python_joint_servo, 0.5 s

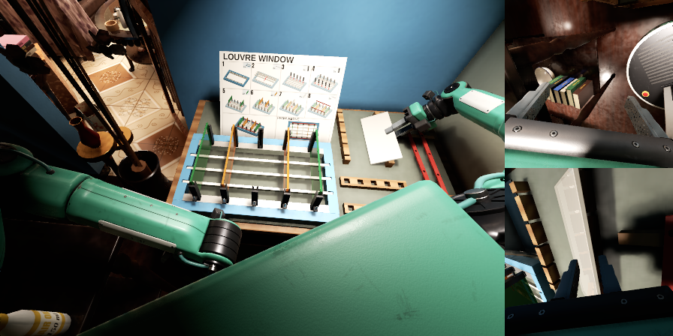R joints 29 74 -52 45 132 -74 -20, 465 -741 61, 28 50 -82, -40 -72 -57, 28. L joints 77 4 -120 123 -111 100 -98, 298 65 90, 16 46 -87, -66 -61 -44, 110. Torso joints 793. Base. Head -24 56. Camera 120 -33 712, 52 -22 -83, -40 -92 0
right.servo_j([0.514, 1.288, -0.903, 0.777, 2.296, -1.283, -0.354])
right.gripper.move(0.028)
left.servo_j([1.343, 0.076, -2.097, 2.152, -1.935, 1.752, -1.702])
left.gripper.move(0.110)
torso.move(0.793)
base.move(0.000, 0.000, 0.000)
head.move(-0.411, 0.969)

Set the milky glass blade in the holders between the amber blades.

right.servo_j([0.509, 1.279, -0.902, 0.785, 2.294, -1.270, -0.349])
head.move(-0.412, 0.968)
